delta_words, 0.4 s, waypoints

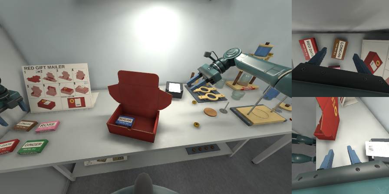R 231 281 472, -74 67 -5, -7 0 100, 44. L -645 390 363, -20 98 4, 10 -2 100, 84. Base. Camera 473, 0 60 80, 100 0 0

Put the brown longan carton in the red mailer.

R right 0 L right 2 down 53 away 1 cw 1 close 6 B500500500
